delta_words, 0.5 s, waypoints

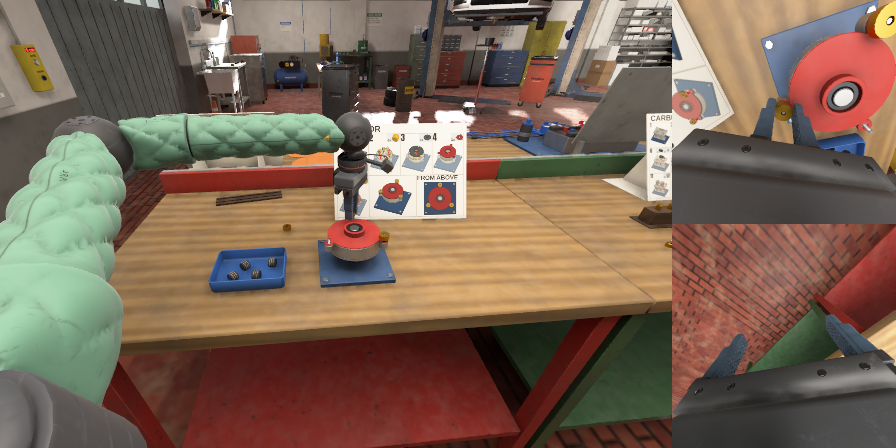R 785 280 141, 0 100 0, -86 0 51, 110. L 38 396 683, 1 100 0, -40 0 -92, 23. Head 31 32. Camera 503, 0 54 84, 100 1 0

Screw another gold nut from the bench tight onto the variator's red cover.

R right 0 tipaway 0 L left 4 away 2 tipaway 1 cw 62 close 23 E500500
